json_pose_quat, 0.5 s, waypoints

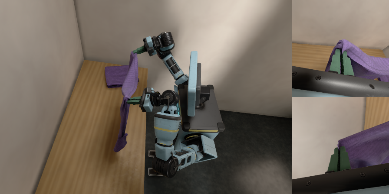R 442 -241 749, 86 14 -50, -49 -9 -87, 3. L 447 131 744, 85 -15 -51, -18 -98 0, 4. Base. Camera 465 612 1436, -11 -60 -80, -99 -2 16
{"right": {"position": [0.442, -0.241, 0.749], "rotation": [0.382, -0.661, 0.557, -0.326], "gripper": 0.003}, "left": {"position": [0.447, 0.131, 0.744], "rotation": [0.044, 0.865, -0.076, 0.495], "gripper": 0.004}, "base": [0.000, 0.000, 0.000]}

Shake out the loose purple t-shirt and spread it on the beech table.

{"right": {"position": [0.442, -0.241, 0.750], "rotation": [0.383, -0.661, 0.558, -0.326], "gripper": 0.000}, "left": {"position": [0.447, 0.132, 0.745], "rotation": [0.045, 0.864, -0.077, 0.495], "gripper": 0.000}}
